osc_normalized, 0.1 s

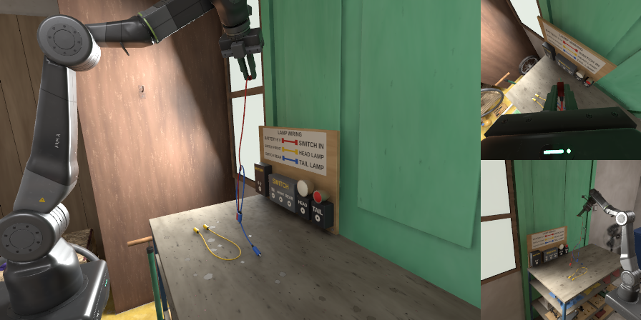R 646 31 546, 39 48 -79, 78 -63 0, 12. Base. Camera 354 -707 450, 31 93 -20, 94 -33 -7

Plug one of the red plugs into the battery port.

[0.000, 0.000, 0.000, 0.000, 0.000, 0.000, 1.00, 0.000, 0.000, 0.000]
